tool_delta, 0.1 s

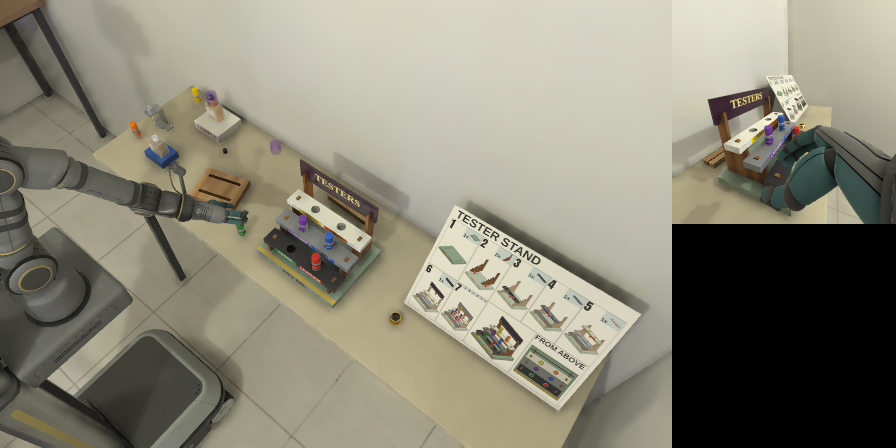R -242 1010 728, 49 67 56, 80 -8 -60, 36, tips 13 15 105, 18 63 105, 4 64 105. Base. Camera 1171, 0 83 56, 100 0 0

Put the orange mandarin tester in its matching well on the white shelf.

R507423494500499497499t500500500i500500500m500500500 B500500500
